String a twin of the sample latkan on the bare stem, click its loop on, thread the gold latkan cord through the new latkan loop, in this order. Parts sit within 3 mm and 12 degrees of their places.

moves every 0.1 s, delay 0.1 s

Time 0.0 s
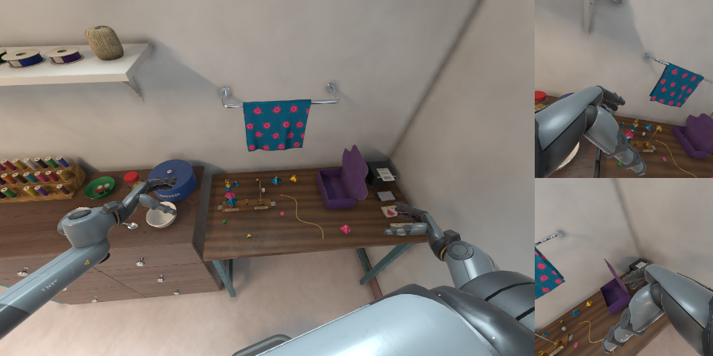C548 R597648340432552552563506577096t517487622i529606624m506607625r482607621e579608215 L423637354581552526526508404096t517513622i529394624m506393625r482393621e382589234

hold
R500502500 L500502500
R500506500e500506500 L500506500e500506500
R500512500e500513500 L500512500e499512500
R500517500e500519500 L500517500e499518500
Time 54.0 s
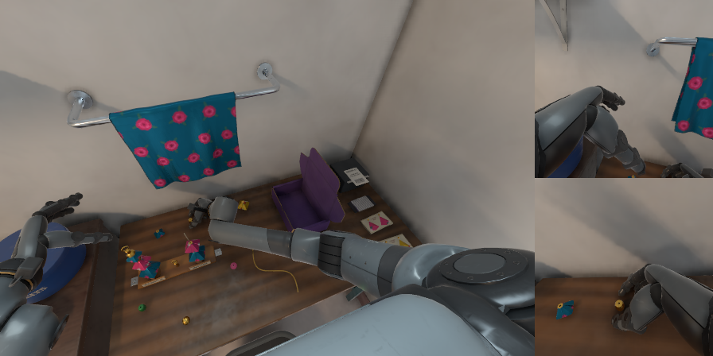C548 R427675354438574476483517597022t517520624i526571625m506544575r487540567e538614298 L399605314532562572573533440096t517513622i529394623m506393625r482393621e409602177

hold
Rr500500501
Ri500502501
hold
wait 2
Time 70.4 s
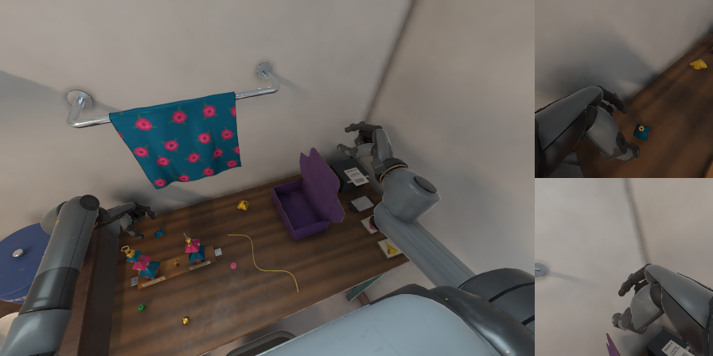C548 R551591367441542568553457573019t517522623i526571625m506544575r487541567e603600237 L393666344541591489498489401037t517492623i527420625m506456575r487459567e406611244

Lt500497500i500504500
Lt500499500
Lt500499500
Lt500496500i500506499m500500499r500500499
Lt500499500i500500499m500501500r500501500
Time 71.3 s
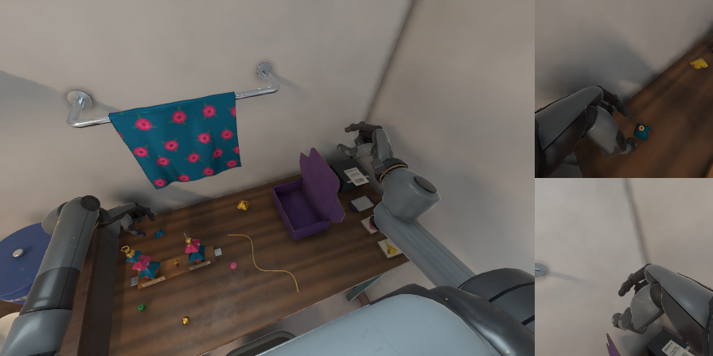C548 R551591367441542568553457573019t517522623i526571625m506544575r487541567e603600237 L393666344540591489498489401026t517483624i526424625m506456575r487460567e407611244

L502499504500509500500
L503500503500508500500
L502499502500505500500
hold
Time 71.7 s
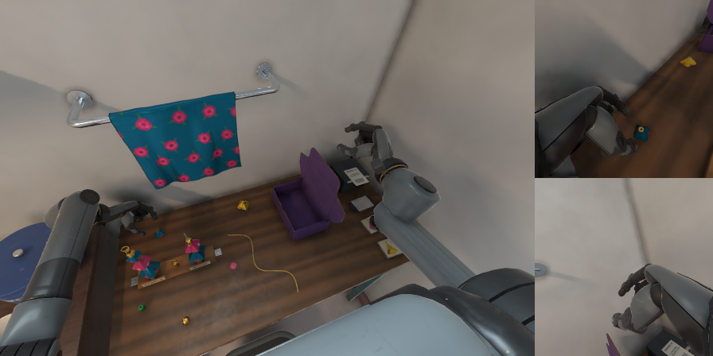C548 R551591367441542568553457573019t517522623i526571625m506544575r487541567e603600237 L394667345539591485486489402029t517485624i526422625m506456575r487459567e406609249

hold
hold
hold
L506507497
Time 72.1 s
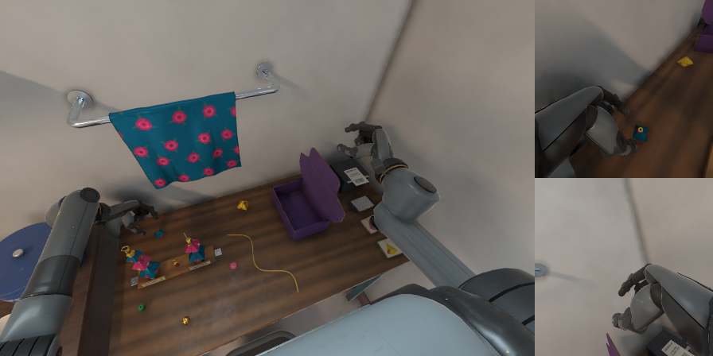C548 R551591367441542568553457573019t517522623i526571625m506544575r487541567e603600237 L395666346539591484484489402029t517485624i526422625m506456575r487459567e405608249

L512514495
L512519495
L509518497
L506516498
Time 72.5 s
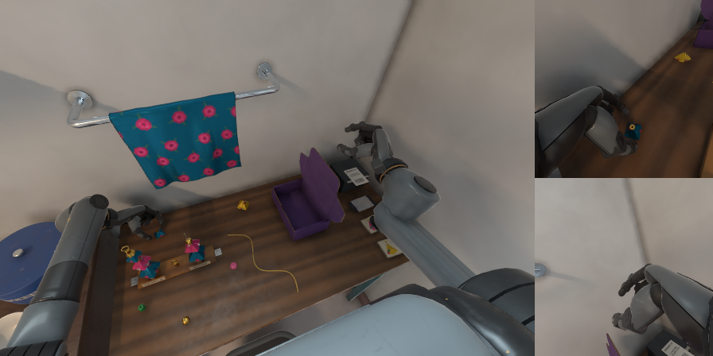C548 R551591367441542568553457573019t517522623i526571625m506544575r487541567e603600237 L398671344539591484484489402029t517485624i526422625m506456575r487459567e407610248

L502511499
L500506499
L500505498500499500500i500498500
hold
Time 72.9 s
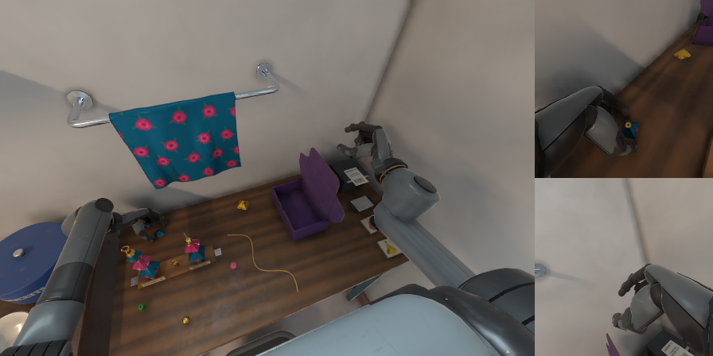C548 R550591367441542569553457573019t517522623i526571625m506544575r487541567e603600238 L399675344539591485484490402029t517485624i526423625m506456575r487459567e408611248

L500505499i500498501
hold
Li500497501
hold
Li501496501
Lt500497500i500501500
L500503498t500495500i500504500
L500502498t500495500i500505500
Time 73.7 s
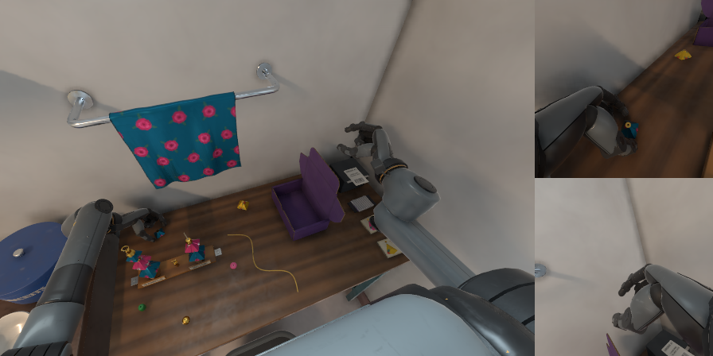C548 R550591367441542569553457573019t517522623i526571625m506544575r487541567e603600238 L400675344539591486485491401028t517484624i526424625m506456575r487459567e409611248

L500501497t500495500
L500500497t500496500i500505500
Lt500496500i500505500
L499499499t500496500i500505500
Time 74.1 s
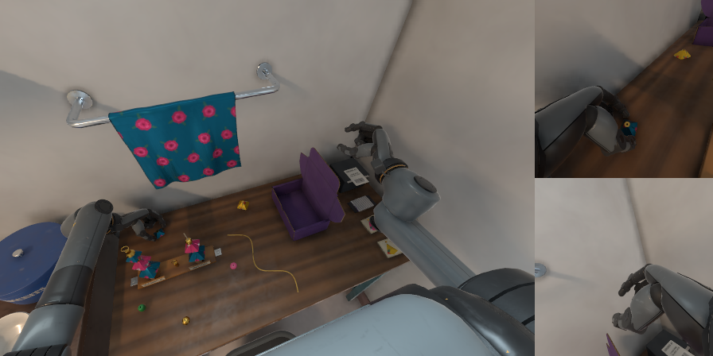C548 R551591367441542568553457573019t517522623i526571625m506544575r487541567e603600237 L400675343539591485485490402021t517479624i526428625m506456575r487459567e409612246

Lt500496500i500505500
L500500500t500496500i500506500
Lt500496500i500506500
Lt500498499i500503499m500500499
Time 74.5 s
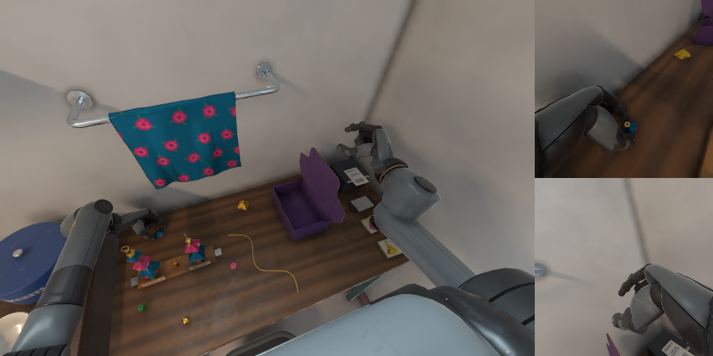C548 R551591367441542568553457573019t517522623i526571625m506544575r487541567e603600237 L400675343539591485485490402014t517475624i525434625m506456575r487459567e409612246

Lt500494499i499506498m500500498r500500498
Lm500500497r500500497
L500499500t501492498i500506498m500500497
L500493500m500500497r500500497
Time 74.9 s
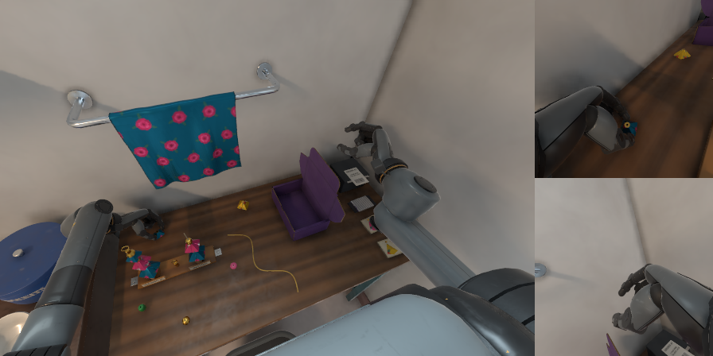C548 R551591367441542568553457573019t517522623i526571625m506544575r487541567e603600237 L400675343539591485485490402012t517475624i525435625m506456574r487459565e409612246

L501486499t501493499i500506499m500500497r500500497
L504480496500496500500m500500497
L509475493500492500500t500498500i500503500m500500497r500499498
L516470488500488500500t500496499i500504499m500500497r500499498
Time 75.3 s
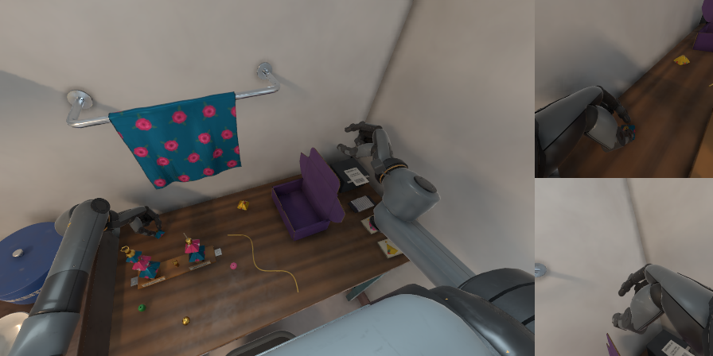C548 R551591367441542568553457573019t517522623i526571625m506544575r487541567e603600237 L401668342539591486489490401002t518467622i525441624m506456569r487459562e408613243

L521465484500485500500t499500501i500500501m500500506r500501505e515516467
L520470486500486499500t499500502i500500502
L511485493t499500502i500500502
Lt500497500i500504500
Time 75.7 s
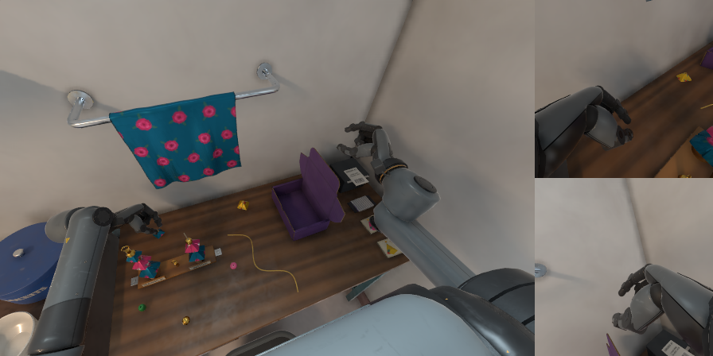C548 R550591367441542569553457573019t517522623i526571625m506544575r487541567e603600238 L409655337541591495509491401001t517467624i524442625m506456574r487460566e413619230

Lt500494500i499506500
L498502502500501500500t500502500i500496500
L493504504501504502500t500510500i501488500
L488508508501509504500t500516500i502481500
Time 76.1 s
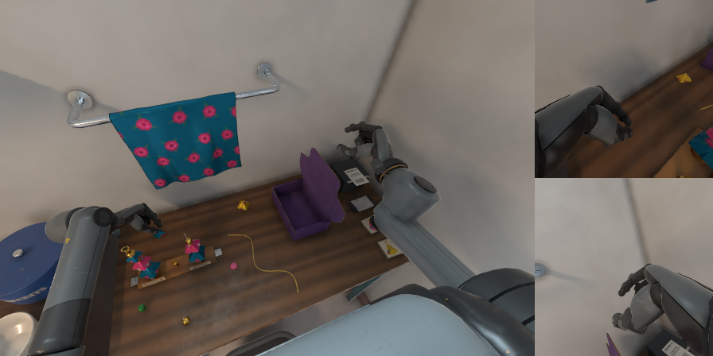C548 R551591367441542568553457573019t517522623i526571625m506544575r487541567e603600237 L408656337541591494507490401000t517465624i524444625m506456575r487460566e414619230

L484513513501512505500t500516500i502483500
L480516515502514505500
L479517515502515505500
L481515514502513505500
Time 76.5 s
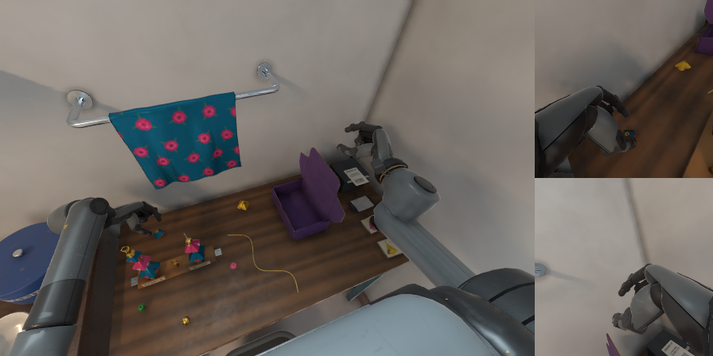C548 R551591367441542568553457573019t517522623i526571625m506544575r487541567e603600237 L401662342533594489489492401024t517481624i526426625m506456575r487460566e409615238

L485511511502510505500
L490507507501507503500
L495504503500504502500
hold
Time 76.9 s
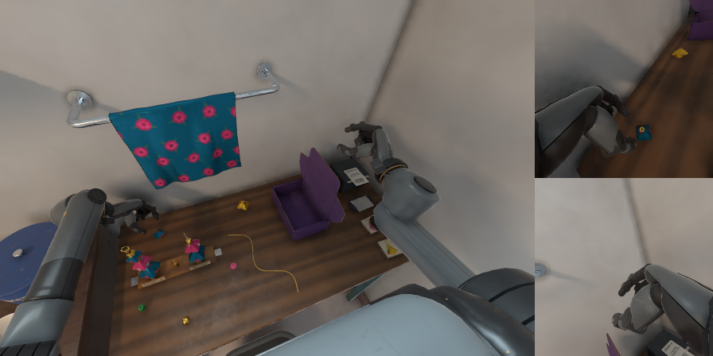C548 R551591367441542568553457573019t517522623i526571625m506544575r487541567e603600237 L395667346526596486475493403025t517482624i526425625m506456575r487460566e405609247

hold
hold
hold
L506506497
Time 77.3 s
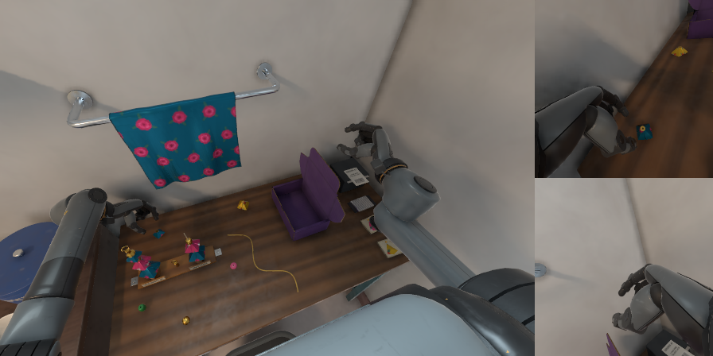C548 R551591367441542568553457573019t517522623i526571625m506544575r487541567e603600237 L394667346525596486475493403025t517482624i526425625m506456575r487460566e405609248

L512512494
L512516493
L509517494
L505515496
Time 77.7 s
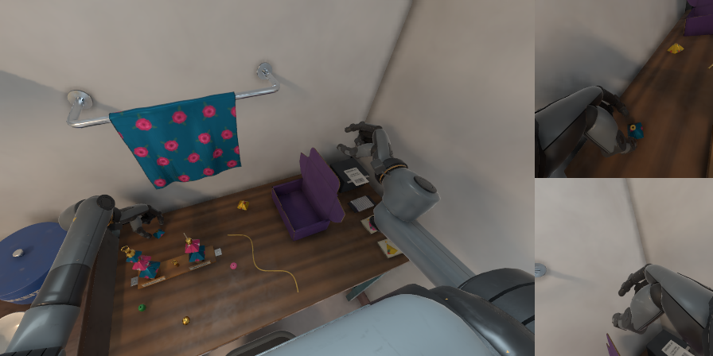C548 R551591367441542568553457573019t517522623i526571625m506544575r487541567e603600237 L399672344525596486475493403025t517482624i526425625m506456575r487460566e407611246

L502510499
L501505500
hold
L500503499i500498500
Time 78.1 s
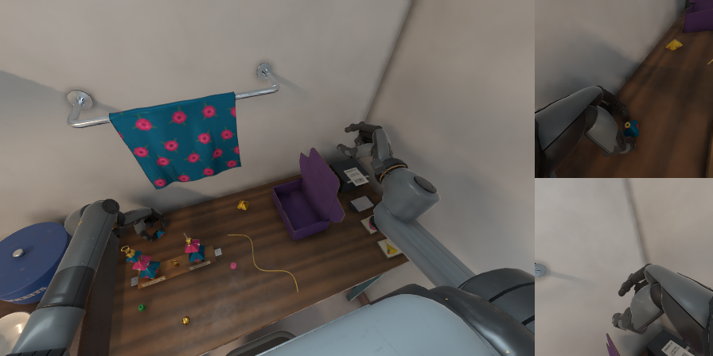C548 R551591367441542569553457573019t517522623i526571625m506544575r487541567e603600237 L399675344525596487475493403025t517482624i526426625m506456575r487460566e408612246

Li500498500
hold
Li500497500
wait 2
L500502499t500496500i500500501
L501501499t500494500i500503501
L501500498
Lt500495500i499505500
Lt500495500i499507500
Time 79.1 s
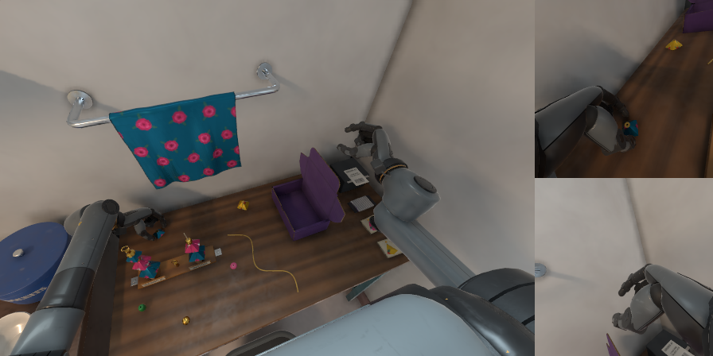C548 R551591367441542568553457573019t517522623i526571625m506544575r487541567e603600237 L400675343525596487475493403020t517478624i526427625m506456575r487460566e408612245

L500500499500500500500t500495500
Lt500495500i499507500
Lt500496500i499507500
L500501500t500498499i499505499
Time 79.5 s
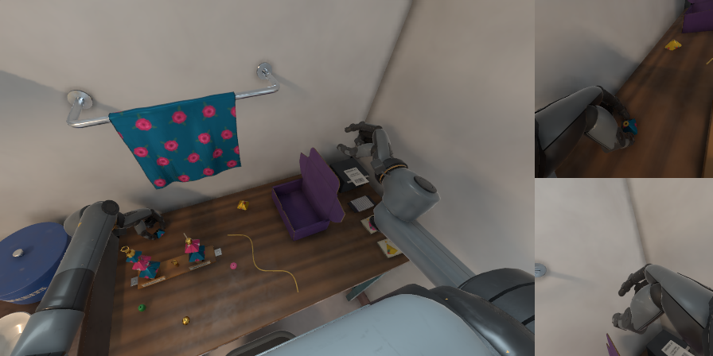C548 R551591367441542568553457573019t517522623i526571625m506544575r487541567e603600237 L400675343525596487475493403012t517473624i525432626m506456575r487460566e408612244

Lt501494498i500508497m500500498r500499499
Lm500500497r500500497
Lt501491498i499508498
L500499500m500500497r500500497
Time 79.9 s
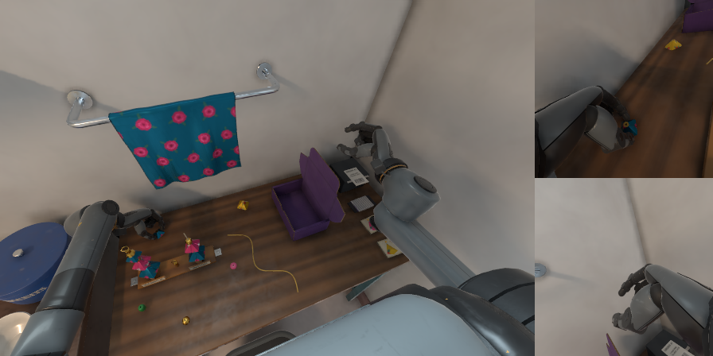C548 R551591367441542568553457573019t517522623i526571625m506544575r487541567e603600237 L400675343525596487475493403011t516473624i525435625m506456573r487460565e408612244

L500492500m500500497r500500497
L501484500500499500500m500500497r500499498
L503476498499496499500
L506470495499492499500
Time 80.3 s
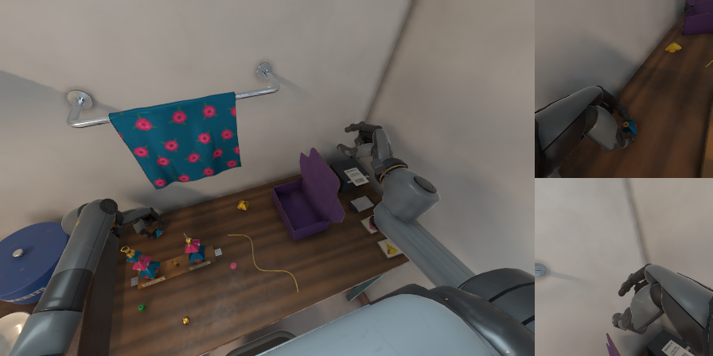C548 R551591367441542568553457573019t517522623i526571625m506544575r487541567e603600237 L400672343525596487476493403011t516473623i525435625m506456569r487460561e408613243

L513463491499487500500
L520460487499483500500
L525462483500482500500
L527465481500481500500
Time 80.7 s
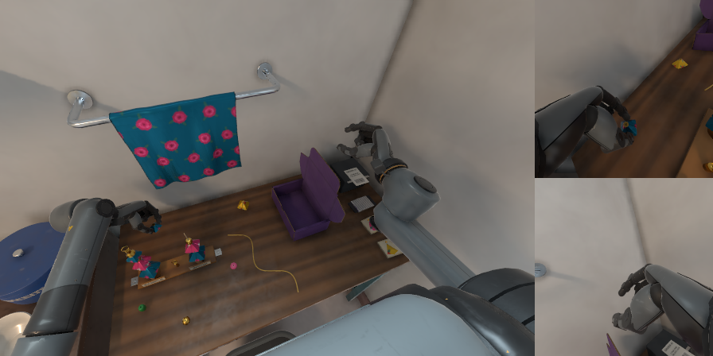C548 R551591367441542568553457573019t517522623i526571625m506544575r487541567e603600237 L405656340528596491494492400010t516473623i525435625m506456569r487459561e410616234

L528468480500481500500
L529469479500481500500e526512479
L528471477500481500500
L528472476500482500500
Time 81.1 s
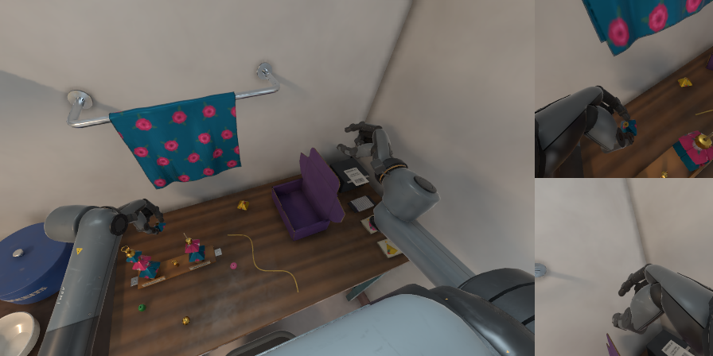C548 R551591367441542568553457573019t517522623i526571625m506544575r487541567e603600237 L417642331529596500523493403010t516473623i525435625m506456569r487459561e419622222

L526473475500482500500
L524475475499483500500
L519480479499486500500
L513486485499490500500
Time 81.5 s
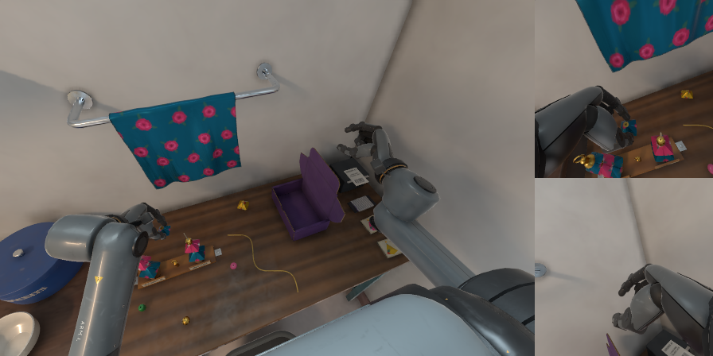C548 R551591367441542568553457573019t517522623i526571625m506544575r487541567e603600237 L428630320528596509548494413010t516473623i525435625m506456569r487459561e429625215

L507494492499495500500
L502498498t503492499i499508498m500500499r500500499
hold
hold
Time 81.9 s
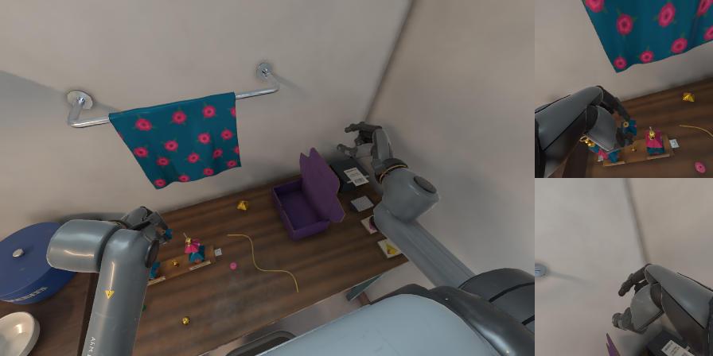C548 R551591367441542569553457573019t517522623i526571625m506544575r487541567e603600237 L431626316527596511557493418010t516473624i525435625m506456568r487459561e432625213

hold
L508501503
L515501505
L518500507e497500506
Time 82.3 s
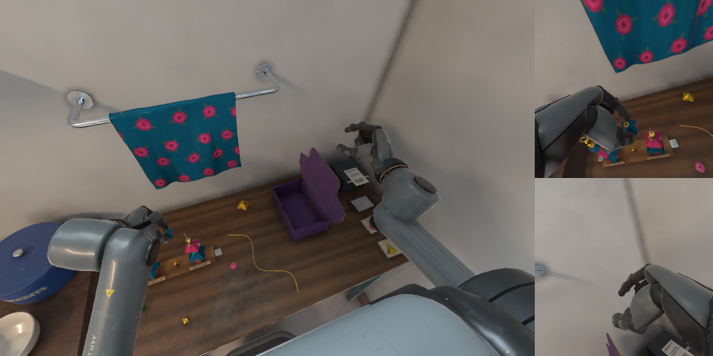C548 R551591367441542569553457573019t517522623i526571625m506544575r487541567e603600237 L433626317527596511556493418011t517473624i525435625m506456568r487459560e433625214

L518500507e495500507
L513502505
L509504503
L505506501
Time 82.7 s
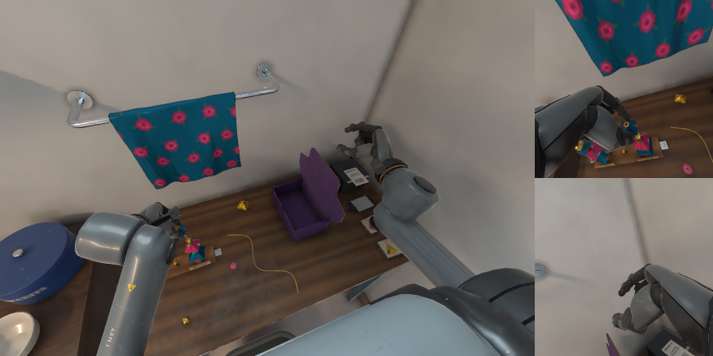C548 R551591367441542568553457573019t517522623i526571625m506544575r487541567e603600237 L439626319527596511556493418011t517473624i525435625m506456568r487459560e432625217

L502507500
L500508500
L499508500
L499507500
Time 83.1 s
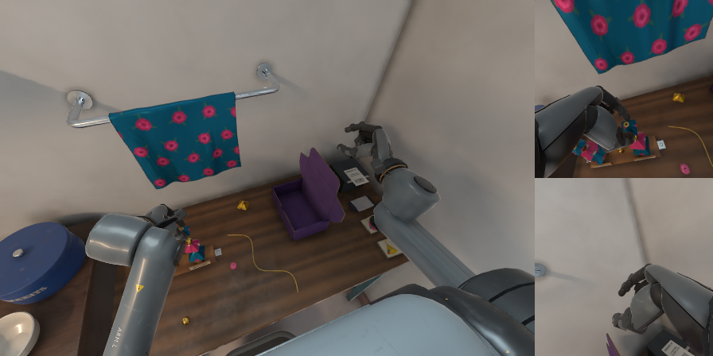C548 R551591367441542568553457573019t517522623i526571625m506544575r487541567e603600237 L441629320527596511556493418011t517473624i525435625m506456568r487459560e433626216

L500507500
hold
hold
hold
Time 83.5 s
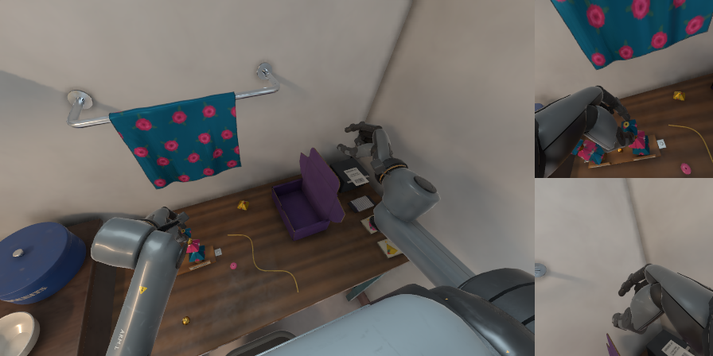C548 R551591367441542568553457573019t517522623i526571625m506544575r487541567e603600237 L441632320527596511556493418011t517473624i525435625m506456568r487459560e433625214

L499507500
L500513500
L500514499
L500512499
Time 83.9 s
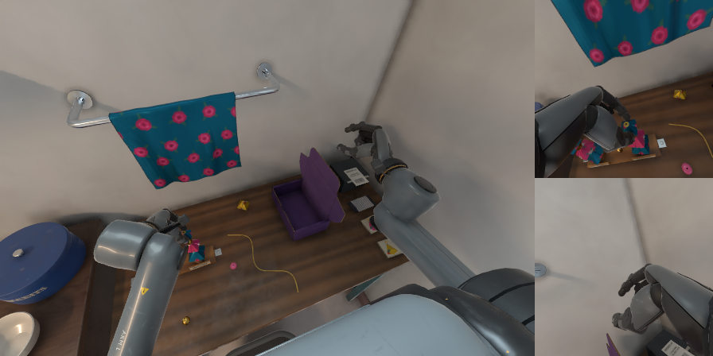C548 R551591367441542568553457573019t517522623i526571625m506544575r487541567e603600237 L441635320527596510556493418011t517473624i525435625m506456568r487459560e433625213

L500510500
L500507500
L500503500
hold
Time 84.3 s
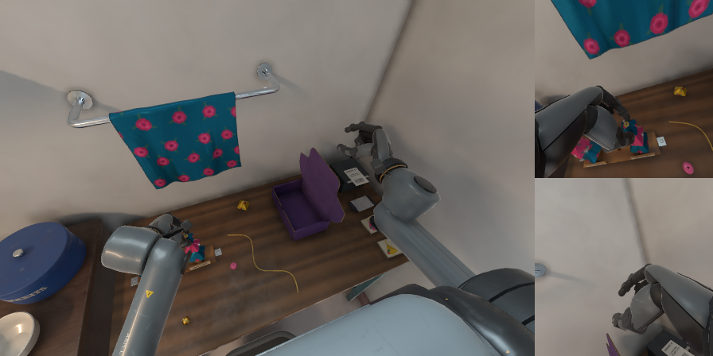C548 R551591367441542568553457573019t517522623i526571625m506544575r487541567e603600237 L441639320527596511556493418011t517473624i525435625m506456568r487459560e433625211

Lt500492498
hold
Lt501494498i500506498
Lt501498500i500502500
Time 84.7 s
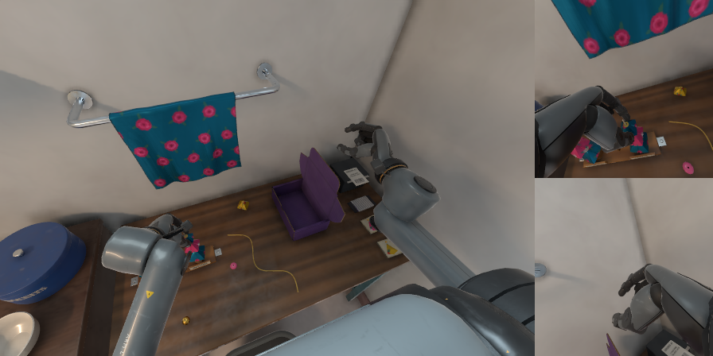C548 R551591367441542568553457573019t517522623i526571625m506544575r487541567e603600237 L441639320527596511556493418010t516473624i525435625m506456568r487459560e433625211

Lt501501500i500499500
Lt501501500i500499500
Lt500502500i500498500
Lt500502500i500498500
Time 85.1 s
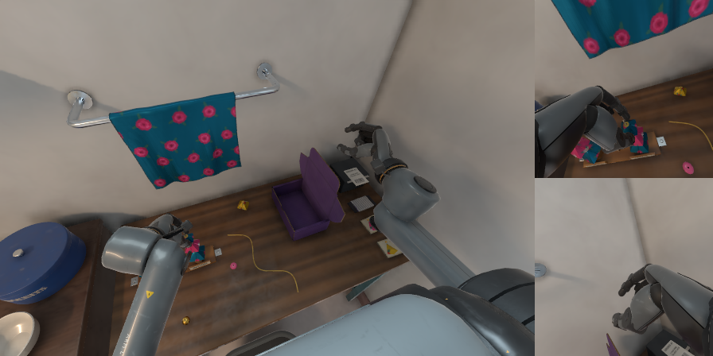C548 R551591367441542568553457573019t517522623i526571625m506544575r487541567e603600237 L441639320527596511556493418013t517474624i525433626m506456568r487459560e433625211

Lt500506500i500494500m500500501r500500501
Lt500509500i501491500m500500504r500501503
Lt500507500i500493500m500500505r500501505
Lm500500505
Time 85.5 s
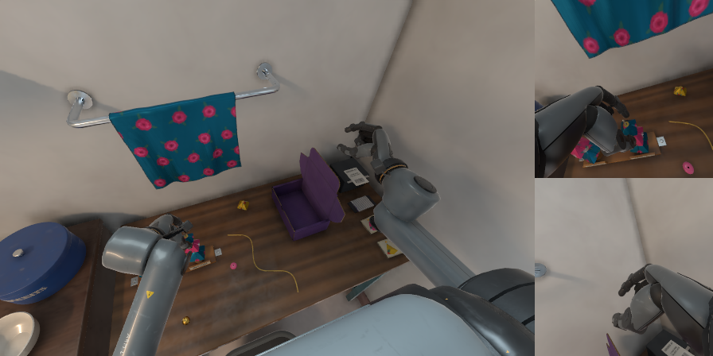C548 R551591367441542568553457573019t517522623i526571625m506544575r487541567e603600237 L441639320527596511556493418023t517481624i526426626m506456570r487460562e433625211

Lt500501500r500500503
Lm500500502
Li500501500r500500501
Lt500499500m500500501
Li500501499
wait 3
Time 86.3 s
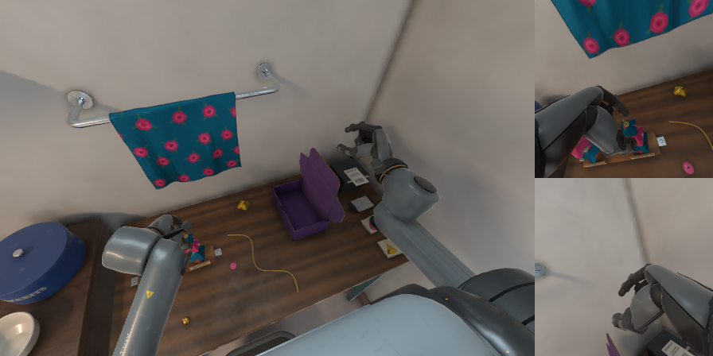C548 R551591367441542568553457573019t517522623i526571625m506544575r487541567e603600237 L441639320527596511556493418025t517482624i526425625m506456575r487460566e433625211

hold
L493497498
L486495495
L482494493
L481493493
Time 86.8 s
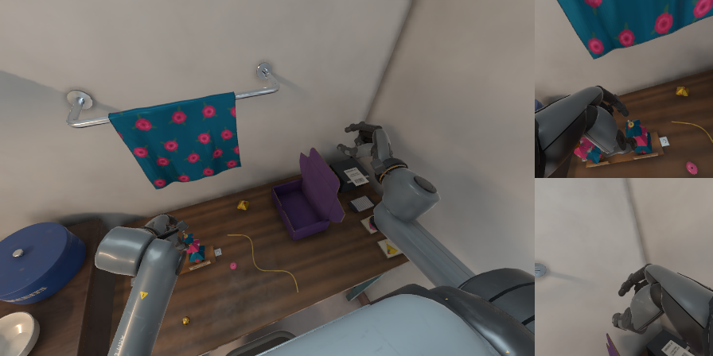C548 R551591367441542568553457573019t517522623i526571625m506544575r487541567e603600237 L438638319527596511556493418025t517482624i526425625m506456575r487460566e432625210

L481489493
L482487493
L485487495
L490489497
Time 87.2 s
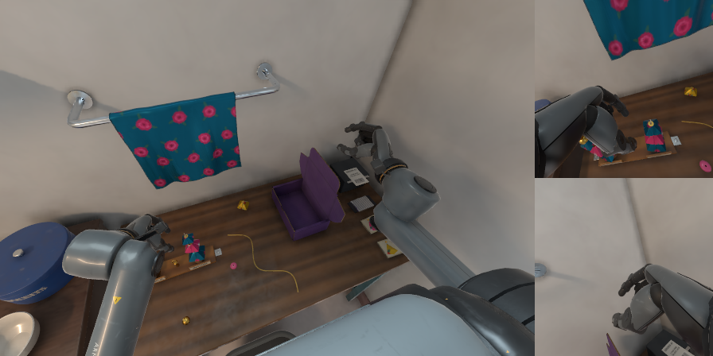C548 R551591367441542568553457573019t517522623i526571625m506544575r487541567e603600237 L430634316527596511556493418025t517482624i526425625m506456575r487460566e430624208

L495493498
hold
hold
hold
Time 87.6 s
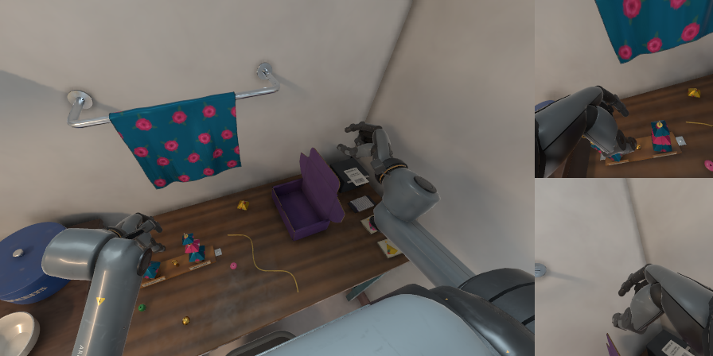C548 R551591367441542568553457573019t517522623i526571625m506544575r487541567e603600237 L427631315527596511556493418025t517482624i526425625m506456575r487460566e429624209

Lt500501500i500498501
Lt500507501i501491502
Lt500518501i502480502
Lt500525499i502476499
Lt500523497i502479497
hold
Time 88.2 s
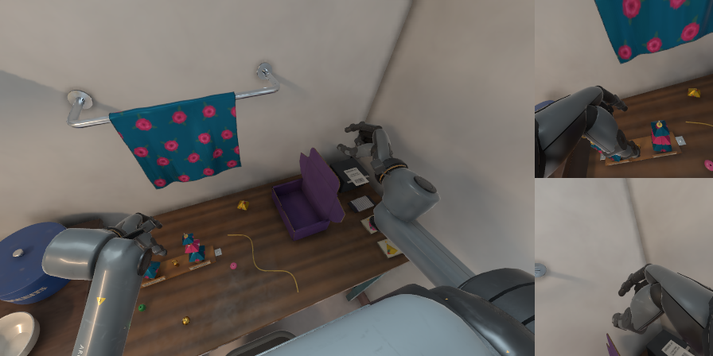C548 R551591367441542568553457573019t517522623i526571625m506544575r487541567e603600237 L427631315527596511556493418051t516498625i528406627m506456575r487460566e429624209

hold
hold
hold
hold
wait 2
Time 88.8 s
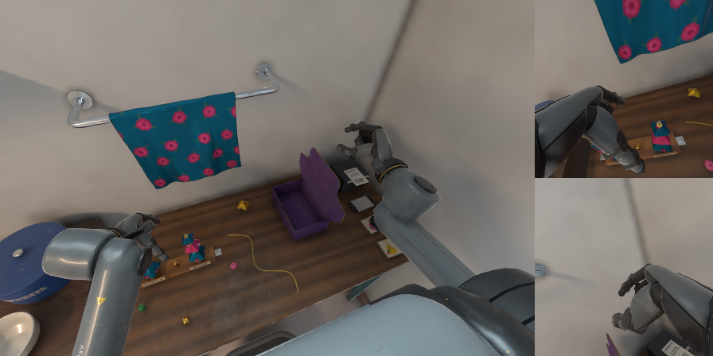C548 R551591367441542568553457573019t517522623i526571625m506544575r487541567e603600237 L427631315527596511556493418070t516512622i529394624m506456575r487460566e429624209

Le491498499
Le475493496
Le464487495
L499499500e461484496
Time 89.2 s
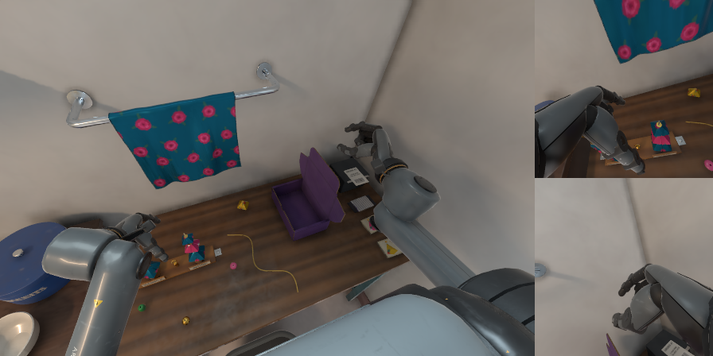C548 R550591367441542568553457573019t517522623i526571625m506544575r487541567e603600237 L427631315527596511556493418070t516512622i529394624m506456575r487460566e423623208

Le461482497
Le462479498
Le464477499
Le466475500
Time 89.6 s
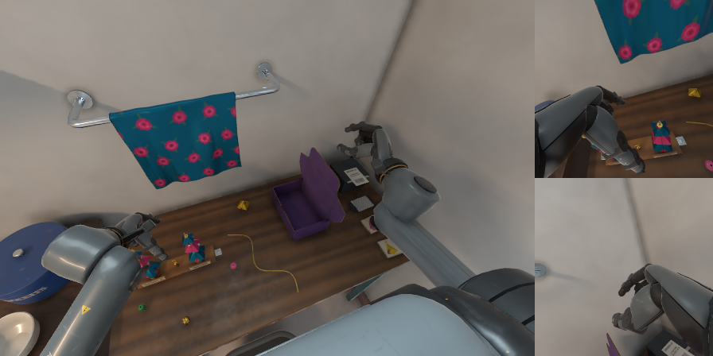C548 R551591367441542568553457573019t517522623i526571625m506544575r487541567e603600237 L427631315527596511556493418070t516512622i529394624m506456575r487460566e407615207

L499500500e467474502
Le477480502
hold
hold
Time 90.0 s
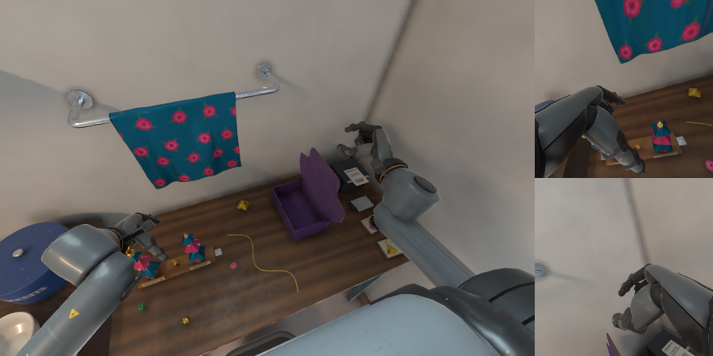C548 R551591367441542568553457573019t517522623i526571625m506544575r487541567e603600237 L427631315527596510556493418070t516512622i529394624m506456575r487460566e394605207

hold
hold
hold
hold
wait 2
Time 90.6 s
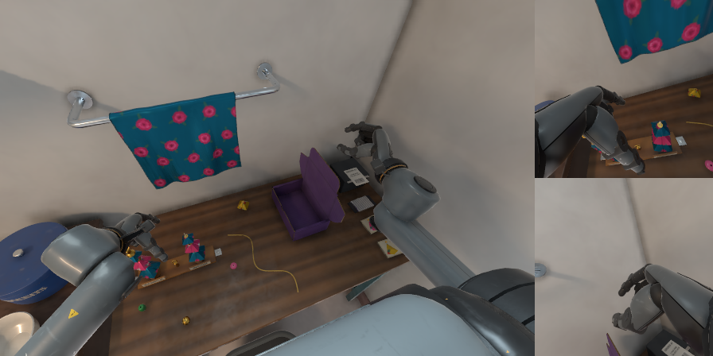C548 R551591367441542568553457573019t517522623i526571625m506544575r487541567e603600237 L427631315527596510556493417070t516512622i529394624m506456575r487460566e394604207

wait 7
L505501493501497500500t500490502i499510502
L511503485501494500500t500485501i498515502
L515507479501492500500t501484497i499515499
L514512477501491499500t500489493i499511494
